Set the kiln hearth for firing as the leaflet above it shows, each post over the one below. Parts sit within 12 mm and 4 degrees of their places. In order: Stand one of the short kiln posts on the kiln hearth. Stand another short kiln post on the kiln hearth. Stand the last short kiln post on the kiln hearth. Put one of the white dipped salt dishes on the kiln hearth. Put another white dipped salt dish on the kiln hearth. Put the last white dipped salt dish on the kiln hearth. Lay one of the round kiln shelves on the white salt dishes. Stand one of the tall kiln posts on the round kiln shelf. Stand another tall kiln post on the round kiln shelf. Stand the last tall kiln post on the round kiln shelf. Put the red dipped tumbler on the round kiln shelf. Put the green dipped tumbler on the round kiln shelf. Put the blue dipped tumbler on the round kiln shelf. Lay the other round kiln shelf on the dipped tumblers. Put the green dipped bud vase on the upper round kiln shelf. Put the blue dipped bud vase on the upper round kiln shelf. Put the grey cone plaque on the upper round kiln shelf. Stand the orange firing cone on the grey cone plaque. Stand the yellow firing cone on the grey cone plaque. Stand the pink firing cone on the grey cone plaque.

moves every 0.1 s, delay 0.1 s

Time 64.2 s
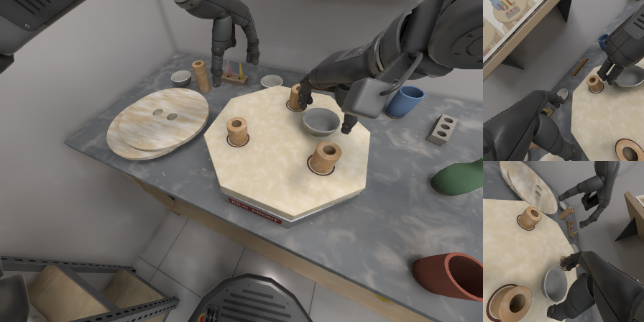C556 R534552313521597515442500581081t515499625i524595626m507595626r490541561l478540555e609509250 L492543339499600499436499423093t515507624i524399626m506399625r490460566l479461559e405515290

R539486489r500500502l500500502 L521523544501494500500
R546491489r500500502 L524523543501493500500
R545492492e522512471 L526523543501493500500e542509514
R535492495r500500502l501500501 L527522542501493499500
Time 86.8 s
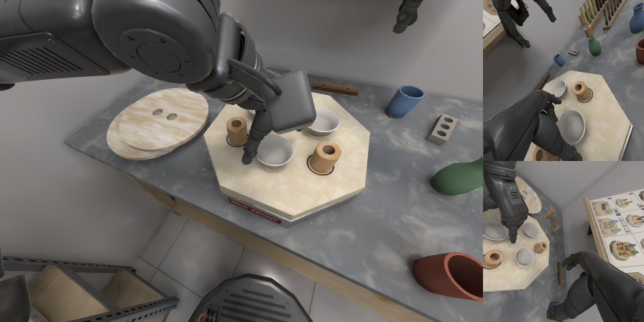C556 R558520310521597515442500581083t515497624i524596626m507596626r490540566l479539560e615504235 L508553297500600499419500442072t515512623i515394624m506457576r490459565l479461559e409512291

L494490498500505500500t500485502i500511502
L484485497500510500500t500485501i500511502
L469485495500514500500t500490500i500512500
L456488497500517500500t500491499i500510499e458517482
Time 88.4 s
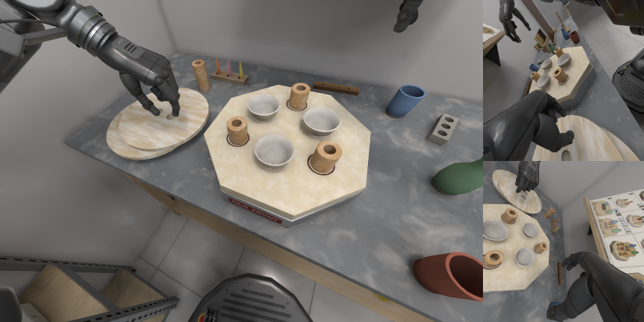C556 R558519309521597515442500581083t515497624i524596626m507596626r490540566l479539560e616504235 L449557326501600499401501516015t515475624i516432625m506457573r490459566l478461559e380535276

L471517541501516501500r500500501
L478516533501515501500i499498500
L486514523501512501500
L493508511501508501500
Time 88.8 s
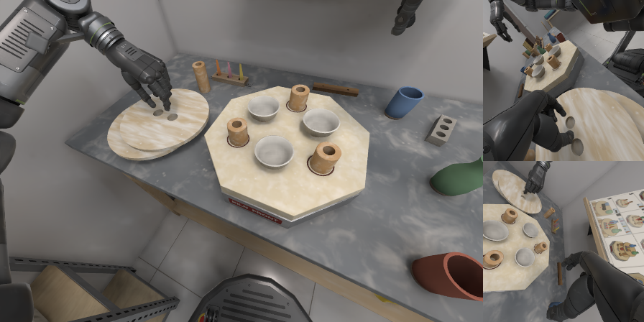C556 R558520310521597515442500581083t515497624i524596626m507596626r490540566l479539560e616504235 L439564340501600500406501534018t515476624i516430625m506456574r490460566l478461559e389537284

L497503504
L500500500
hold
hold
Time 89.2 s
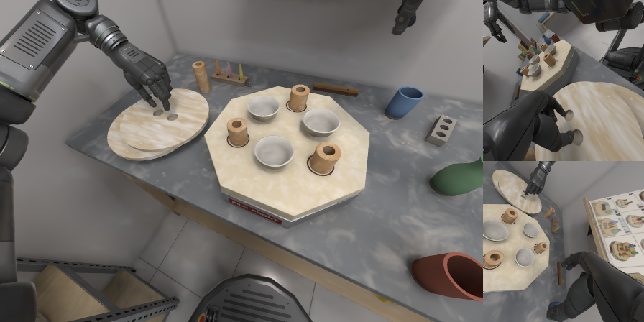C556 R558520310521597515442500581083t515497624i524596626m507596626r490540566l479539560e616504235 L437566343500600500409500541018t515476624i515430625m506456574r490460566l478461559e392537287

hold
hold
L501498498
hold
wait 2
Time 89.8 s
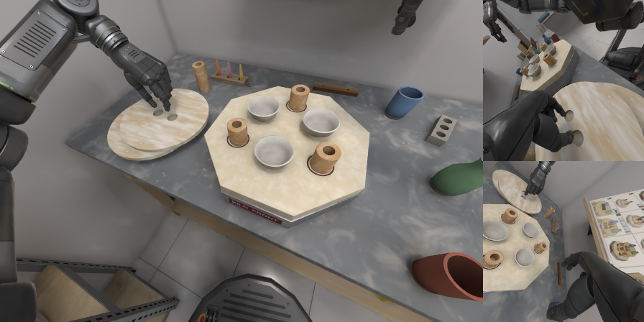C556 R558520310521597515442500581083t515497624i524596626m507596626r490540566l479539560e616504235 L437566343500600500409500541018t515476624i515430625m506456574r490460566l478461559e392537287

L500506499500501500500
L499513498
L499517498
L498515498
L496510497
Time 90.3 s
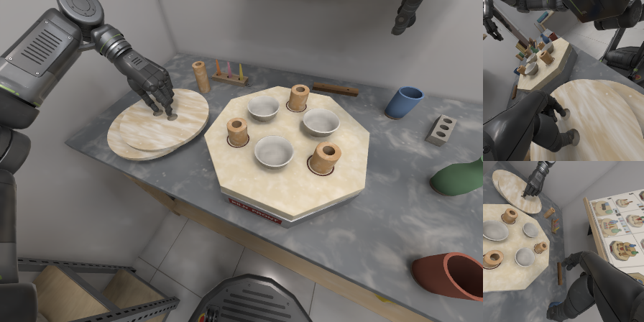C556 R558520310521597515442500581083t515497624i524596626m507596626r490540566l479539560e616504235 L437571343500600500409500541018t515476624i515430625m506456574r490460566l478461559e391539286

L491503495
L483499491
L477499487e485498488
L476499487i501503500
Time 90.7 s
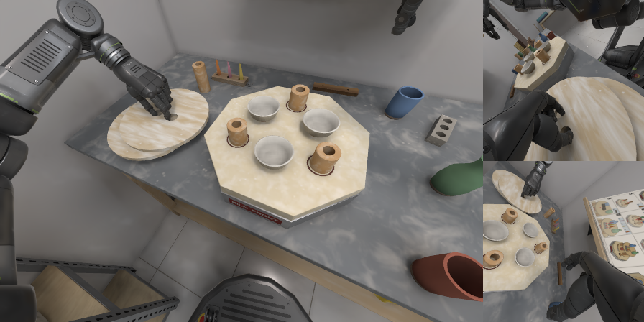C556 R558520310521597515442500581083t515497624i524596626m507596626r490540566l479539560e616504235 L434573341500600501409500541019t513475624i514427626m506456574r490460566l478461559e388541284

L480499489i501505499
L488499493t503502500
L495500497499500501500i501506499
L503501501i501507499
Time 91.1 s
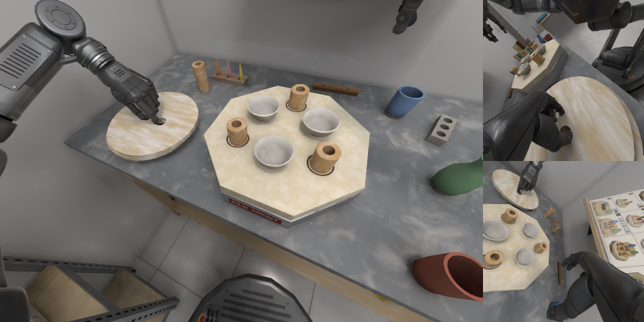C556 R558520309521597515442500581083t515497624i524596626m507596626r490540566l479539560e616504235 L427573337500600500409500541019t513475624i514427625m506456574r490460566l478461559e384540280

L508503504t502497500i501505500r500500499
L507503503500500500500t501492499i501507499m500500498r500500498l501499499
Lt500489498i501507498m500500497r500500497l501499497
Lt499503500i499498500m500500501r500500501l500500501
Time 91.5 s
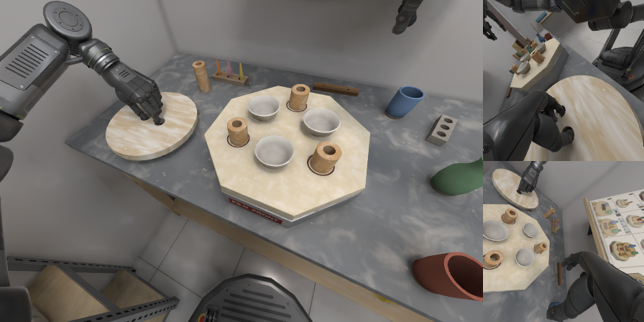C556 R558520310521597515442500581083t515497624i524596626m507596626r490540566l479539560e616504235 L428574339500600499409500541014t516474624i516432625m506456574r490460566l479461559e385541281

Li499496501m500500502
Lt500508501i499495501m500500502r500500502l500500502
L501498500t500498501i500498501
L503499500
